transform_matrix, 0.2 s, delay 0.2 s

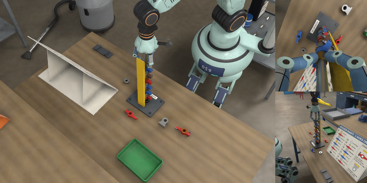R 384 -197 294, 0 0 -100, 99 -13 0, 16, tips 0 -15 146, 14 7 146, -15 8 146. Base. Camera 1076 217 1171, -49 -33 -80, -53 85 -2
matrix: 0.129 0.992 0.001 0.384 0.992 -0.129 0.002 -0.197 0.002 0.001 -1.000 0.294; gripper: 0.016; thumb: 0.000 -0.015 0.146; index: 0.014 0.007 0.146; middle: -0.015 0.008 0.146
base: 0.000 0.000 0.000

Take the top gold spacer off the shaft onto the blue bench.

matrix: 0.129 0.992 0.001 0.384 0.992 -0.129 0.002 -0.197 0.002 0.001 -1.000 0.319; gripper: 0.001; thumb: 0.000 -0.008 0.143; index: 0.002 0.002 0.140; middle: -0.004 0.003 0.141
